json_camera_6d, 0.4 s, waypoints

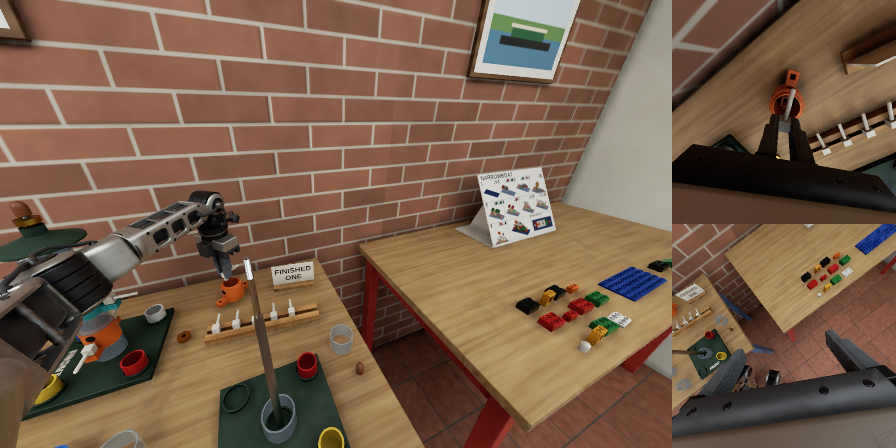R 363 25 97, 3 49 87, 100 3 -5, 110. L -318 138 640, 0 90 43, 90 19 -39, 15. Base. Camera 498, 0 -90 -43
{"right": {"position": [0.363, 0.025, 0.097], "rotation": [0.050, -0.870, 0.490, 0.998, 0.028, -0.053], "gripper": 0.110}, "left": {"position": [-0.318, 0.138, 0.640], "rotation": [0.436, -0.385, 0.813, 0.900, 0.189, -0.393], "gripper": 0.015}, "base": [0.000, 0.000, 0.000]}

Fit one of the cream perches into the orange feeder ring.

{"right": {"position": [0.363, 0.025, 0.097], "rotation": [0.050, -0.870, 0.491, 0.998, 0.027, -0.053], "gripper": 0.110}, "left": {"position": [-0.298, 0.127, 0.673], "rotation": [0.446, -0.385, 0.808, 0.895, 0.186, -0.406], "gripper": 0.008}, "base": [0.000, 0.000, 0.000]}
